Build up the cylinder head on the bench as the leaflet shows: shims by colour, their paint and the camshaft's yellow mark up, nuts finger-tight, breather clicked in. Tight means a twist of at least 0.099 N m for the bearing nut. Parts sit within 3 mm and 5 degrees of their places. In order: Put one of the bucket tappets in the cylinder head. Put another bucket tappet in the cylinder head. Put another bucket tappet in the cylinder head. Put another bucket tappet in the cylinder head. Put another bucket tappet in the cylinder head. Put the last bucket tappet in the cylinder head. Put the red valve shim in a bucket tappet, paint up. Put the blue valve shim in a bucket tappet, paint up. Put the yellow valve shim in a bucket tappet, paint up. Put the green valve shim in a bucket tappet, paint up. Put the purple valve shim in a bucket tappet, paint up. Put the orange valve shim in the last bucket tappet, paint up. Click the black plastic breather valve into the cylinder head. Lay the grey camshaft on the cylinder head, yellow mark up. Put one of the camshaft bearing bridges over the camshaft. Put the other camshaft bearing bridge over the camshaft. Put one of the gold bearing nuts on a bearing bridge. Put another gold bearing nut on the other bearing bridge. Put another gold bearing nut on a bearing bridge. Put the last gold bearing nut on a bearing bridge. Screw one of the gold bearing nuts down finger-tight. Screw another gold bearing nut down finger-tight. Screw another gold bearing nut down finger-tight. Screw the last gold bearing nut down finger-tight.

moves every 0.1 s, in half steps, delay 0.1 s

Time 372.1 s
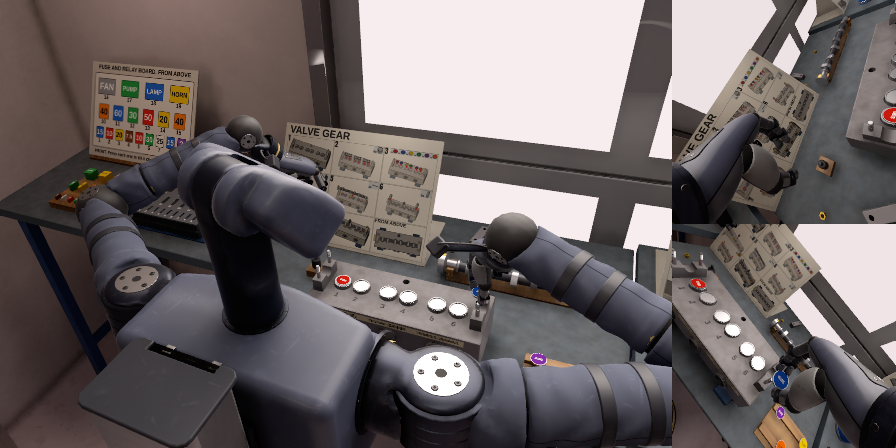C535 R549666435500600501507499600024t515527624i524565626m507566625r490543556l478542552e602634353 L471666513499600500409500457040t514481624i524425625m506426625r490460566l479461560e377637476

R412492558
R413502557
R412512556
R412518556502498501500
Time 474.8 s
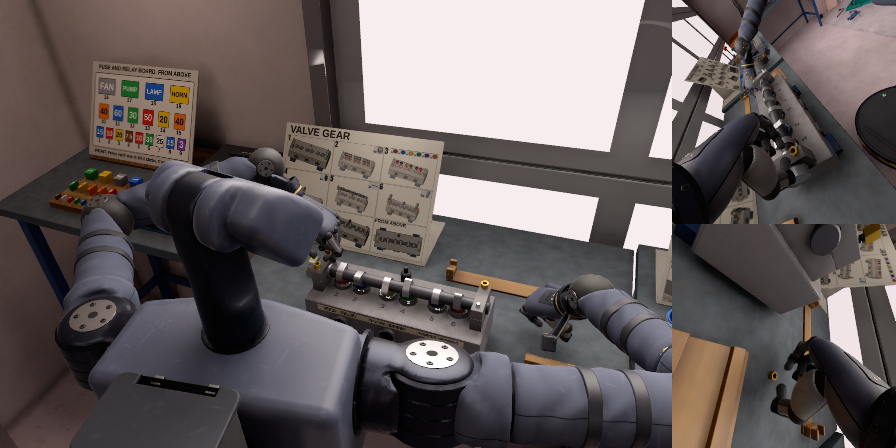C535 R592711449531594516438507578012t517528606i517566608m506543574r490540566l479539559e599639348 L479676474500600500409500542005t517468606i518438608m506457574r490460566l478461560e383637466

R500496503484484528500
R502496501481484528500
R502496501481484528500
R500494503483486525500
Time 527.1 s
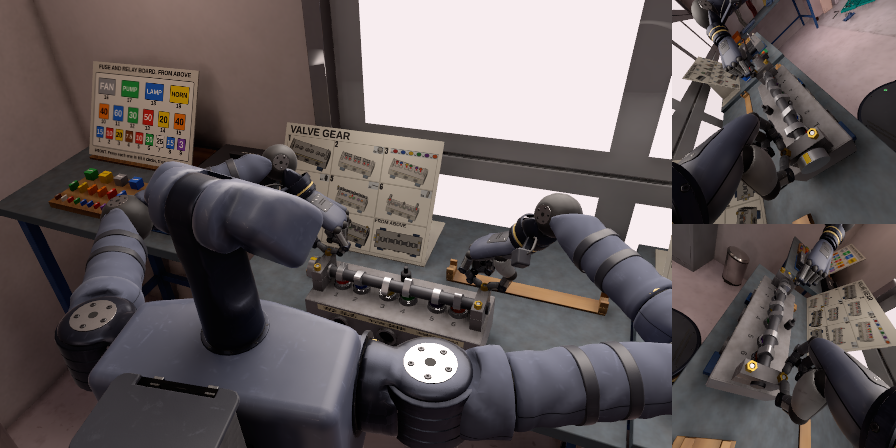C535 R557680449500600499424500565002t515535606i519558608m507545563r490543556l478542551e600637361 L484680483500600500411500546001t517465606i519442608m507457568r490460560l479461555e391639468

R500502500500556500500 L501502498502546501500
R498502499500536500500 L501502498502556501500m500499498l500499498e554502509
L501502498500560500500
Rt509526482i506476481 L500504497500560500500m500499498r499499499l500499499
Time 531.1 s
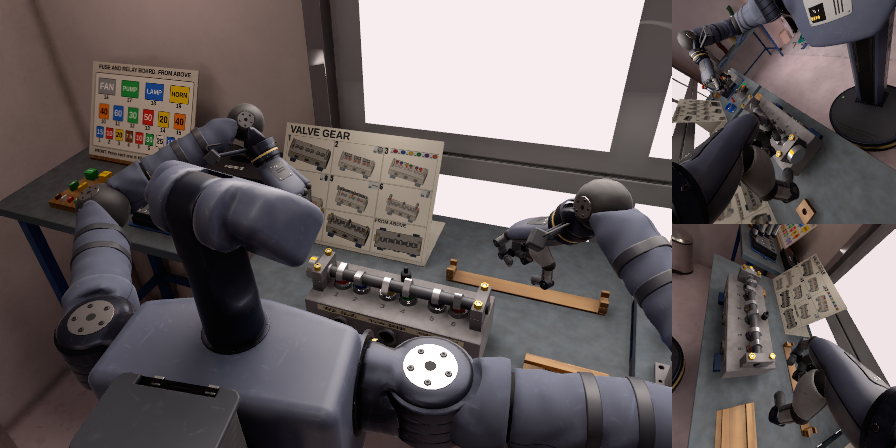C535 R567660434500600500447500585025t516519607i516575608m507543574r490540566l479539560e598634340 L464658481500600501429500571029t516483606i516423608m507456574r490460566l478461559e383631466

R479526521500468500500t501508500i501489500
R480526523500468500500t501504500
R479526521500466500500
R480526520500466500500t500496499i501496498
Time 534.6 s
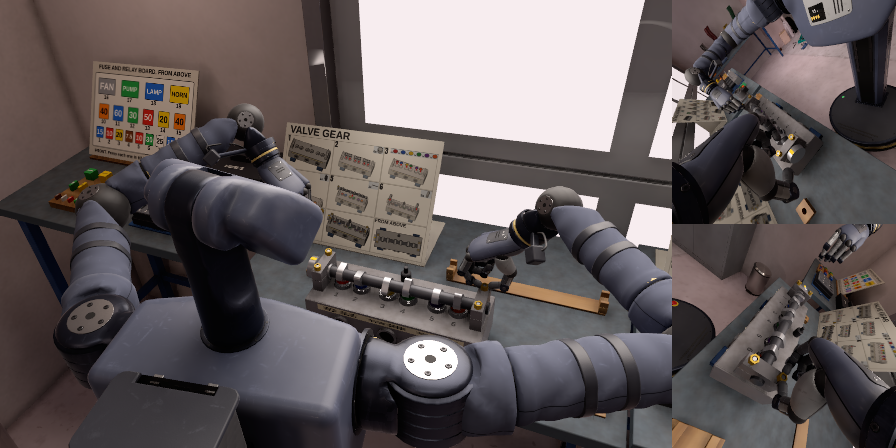C535 R557680449500600500410500543002t518533606i518557608m507543574r490540566l479539559e600637366 L464658481500600500429500571029t516483606i516423608m507456574r490460566l478461559e383631466

R501500498499500502500t503524484i505477481m500500497r500500497l501500497
Rt503525483i504475480m500500497r500500497
Rt504525483m500500497r500500497l501501498
Rm500500497r500500497l501501498
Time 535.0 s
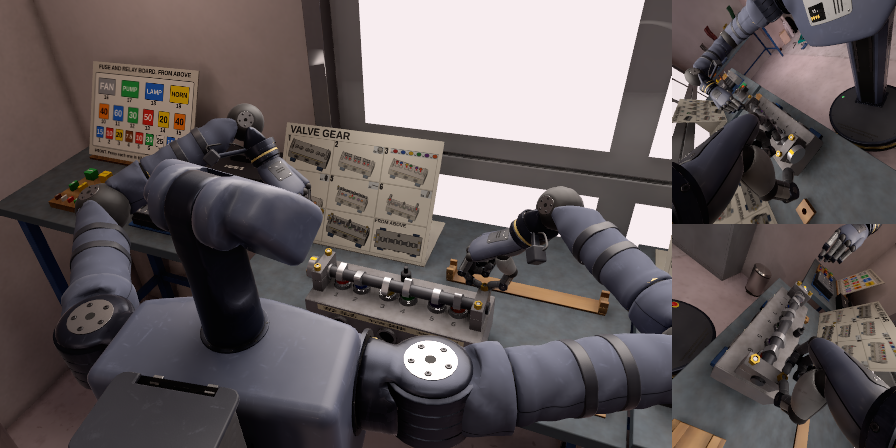C535 R557680449500600500409500543001t517535606i519558609m507543570r490540562l479540556e600637366 L464658481500600500429500571029t516483606i516423608m507456574r490460566l478461559e383631466

Ri506474479m500500497r500500497l500500498
R500502500500504500500m500500497l500500498
R503502500500528500500m500500497r500501497l500500498
R503502500498554499500
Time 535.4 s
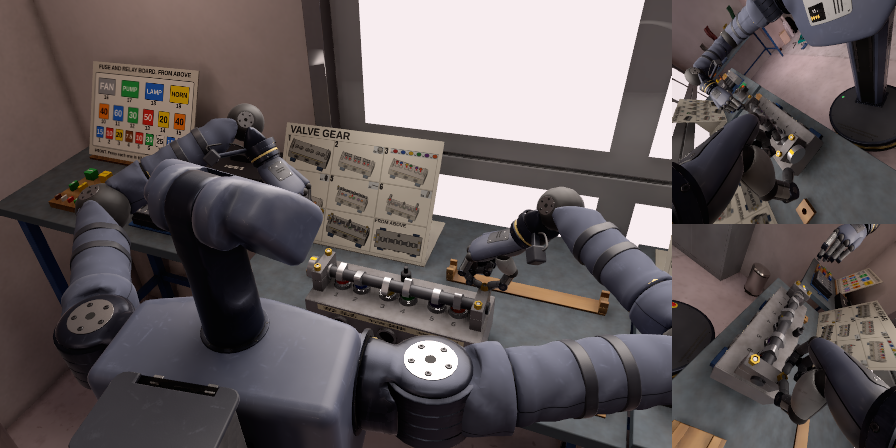C535 R557679449499600500411499546001t517535606i519558609m507543566r490540559l479540553e600637365 L464658481500600500429500571029t516483606i516423608m507456574r490460566l478461559e383631466

R503502500500566497500m500501498l500501498
R503502500501568498500
R503502500500570500500t507525482i506474478r499501499
R501502498500566500500
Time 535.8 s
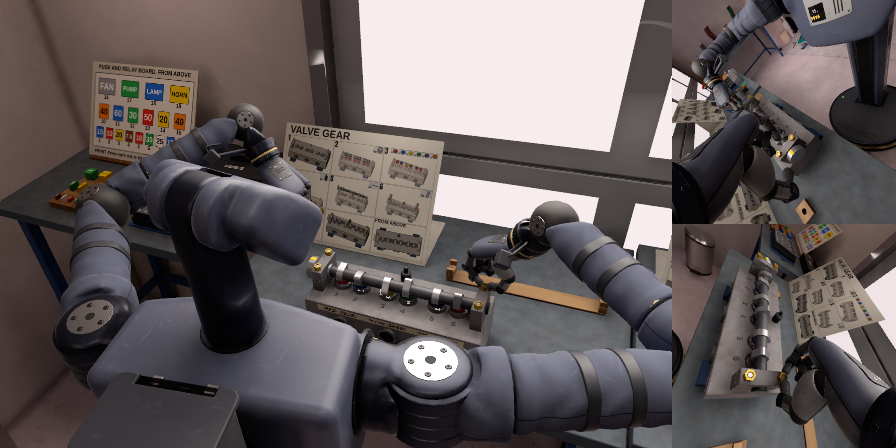C535 R558679449500600500442500581001t514535606i519558609m507544564r490541557l478541551e600636357 L464658481500600500429500571029t516483606i516423608m507456574r490460566l478461559e383631466

R498502499502540501500
Rt507525482i506475480m500501499r500502499
R490500490498502499500t506518488i506477482
Rt506518488i505478483r500501500
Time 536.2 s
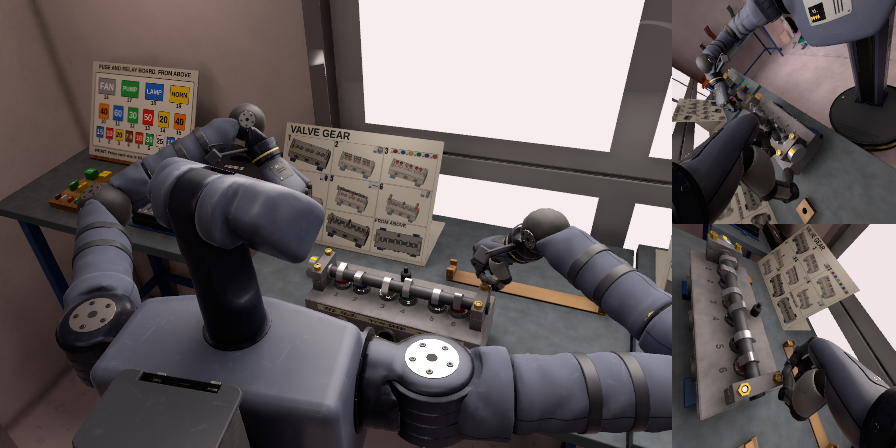C535 R559679450499600501464499593000t515543602i519553606m507545563r490543556l478541551e600636354 L465659482500600500429500571029t516483606i516423608m507456574r490460566l478461559e383631466

Rt505511493i503485489m500500502r500499502l500500501
R491502488t504498501i501500497m500499504r500498506l501499503
R491500488t503487504i499511501m500500508r500499506l501498507
R490496490t503485505i498512501r500499504l500499504
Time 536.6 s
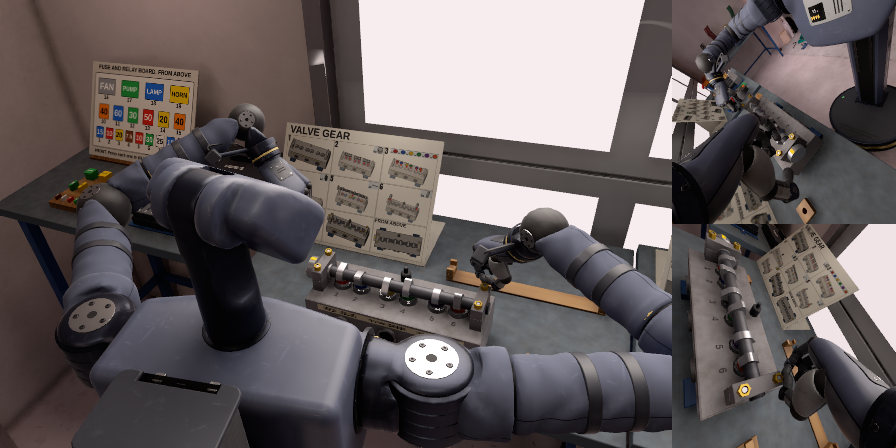C535 R559679450500600500464500593000t515544602i520554606m507544566r490541560l479541553e600636354 L465659482500600500429500571029t516483606i516423608m507456574r490460566l478461559e383631466

R490486490t504482507i498509502m499500506r500500502
R492480491t506486504m499499504r500500502l500500502
R504478501t502496500m500500502r500500502
R513484510t500502498m500500501r500500502
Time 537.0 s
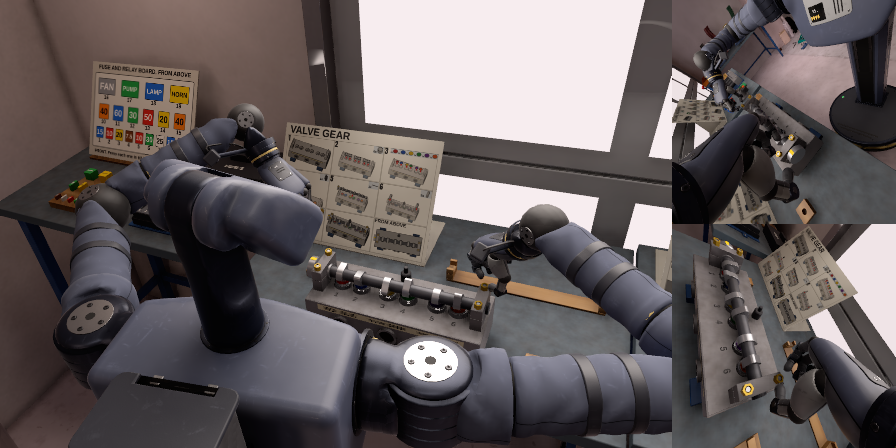C535 R558676448500600500464500593014t519525608i518564608m506544573r490541563l478540558e600636354 L464658481500600501430500571029t516483606i516423608m507456574r490460566l478461559e383631466

R517486513t499504498m500500501r500500502l501500501
R517486511m500499501
R509490505r500499501l500500501
hold
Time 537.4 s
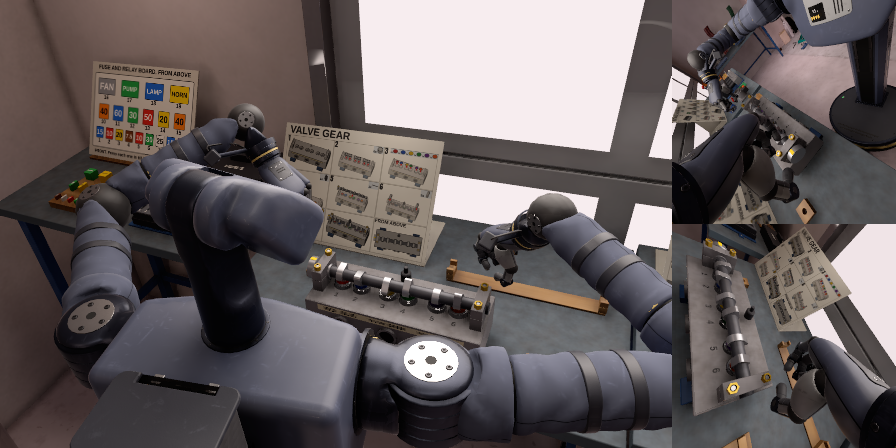C535 R561673451500600500464500593010t518529606i518565608m506544574r490541566l479539559e600635355 L464658481500600500429500571029t516483606i516423608m507456574r490460566l478461559e383631466

hold
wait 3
R500502500
hold
hold
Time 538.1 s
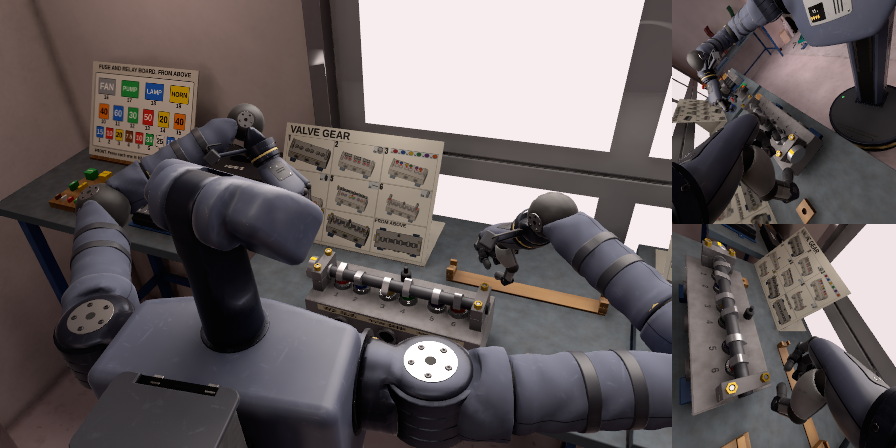C535 R561673451500600500464500593010t518529606i518565608m506543574r490540566l478539560e600635355 L464658481500600500429500571029t516483606i516423608m507456574r490460566l478461559e383631466

hold
R503478487t499492501i499508500
R509456472500498500500t497488501i498512500
R519444446500488500500
R526442427499480502500t499494500
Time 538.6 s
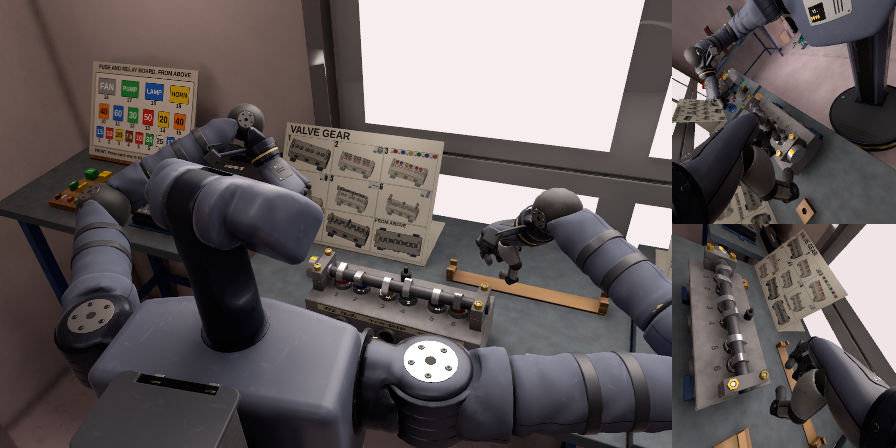C535 R562669448500600500463500593020t517522607i517572608m506543574r490540566l478539560e600635353 L464658481500600500429500571029t516483606i516423608m507456574r490460566l478461559e383631466

R528454428499484502500
R522468442499490502500e492506451
R512486469e497506475
R503494492e498504496
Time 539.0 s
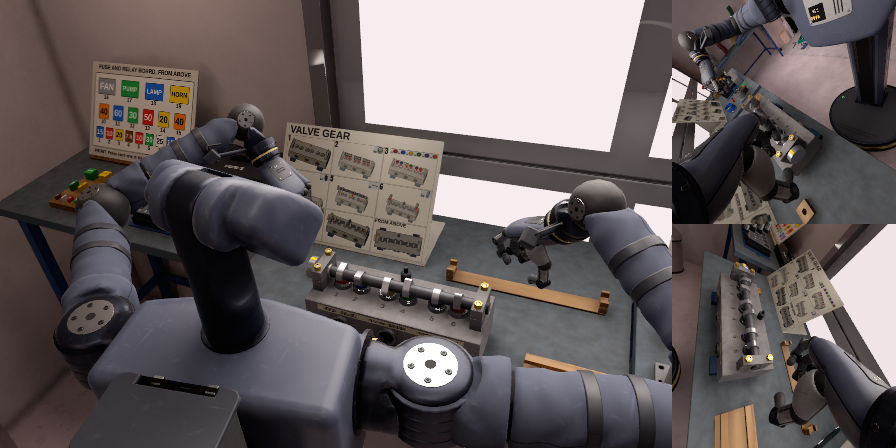C535 R568659434499600500453500588028t516517607i516576608m506543574r490540566l478539560e598634340 L464658481500600500429500571029t516483606i516423608m507456574r490460566l478461559e383631466

R500500500
hold
hold
hold
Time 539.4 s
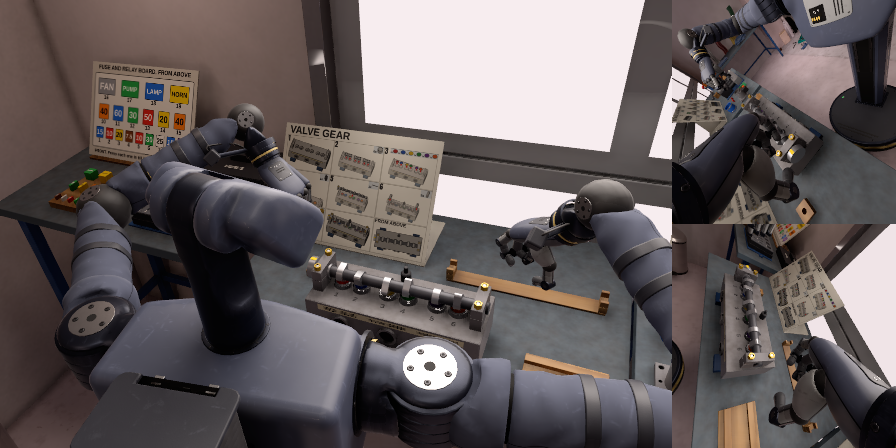C535 R568659432499600499453500588028t516517607i516576608m506543574r490540566l478539560e598635339 L464658481500600500429500571029t516483606i516423608m507456574r490460566l478461559e383631466

hold
hold
hold
hold
